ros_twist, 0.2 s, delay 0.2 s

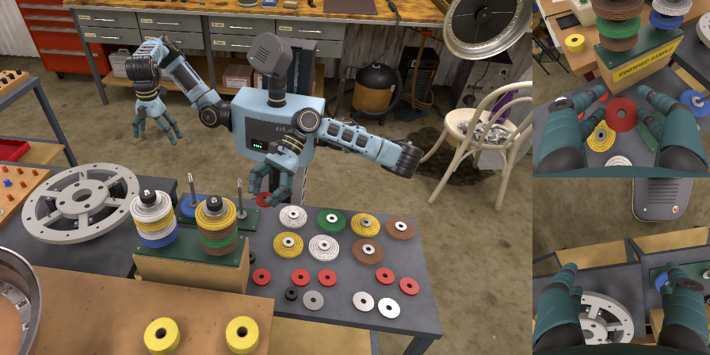R 329 -315 985, 0 0 -100, 0 100 0, 112, tips 19 -66 131, 19 66 131, -19 66 131, -19 -66 131. L 488 87 984, 70 -30 -64, -40 -92 0, 40, tips 19 28 131, 19 -28 131, -19 -30 131, -19 30 132. Base. Camera 1088 273 1610, -71 -21 -67, -29 96 1

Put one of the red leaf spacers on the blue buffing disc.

right_twist: {linear: {x: 0.000, y: -0.002, z: -0.001}, angular: {x: 0.00, y: 0.00, z: 0.00}}
right_gripper: {position: 0.112}
right_thumb: {thumb_x: 0.000, thumb_y: 0.000, thumb_z: 0.000}
right_index: {index_x: 0.000, index_y: 0.000, index_z: 0.000}
right_middle: {middle_x: 0.000, middle_y: 0.000, middle_z: 0.000}
right_ring: {ring_x: 0.000, ring_y: 0.000, ring_z: 0.000}
left_twist: {linear: {x: -0.038, y: -0.237, z: 0.038}, angular: {x: 0.00, y: 0.00, z: 0.14}}
left_gripper: {position: 0.040}
left_thumb: {thumb_x: 0.000, thumb_y: 0.000, thumb_z: 0.000}
left_index: {index_x: 0.000, index_y: 0.000, index_z: 0.000}
left_middle: {middle_x: 0.000, middle_y: 0.005, middle_z: 0.001}
left_ring: {ring_x: 0.000, ring_y: 0.000, ring_z: 0.000}
cmd_vel: {linear: {x: 0.000, y: 0.000}, angular: {z: 0.00}}
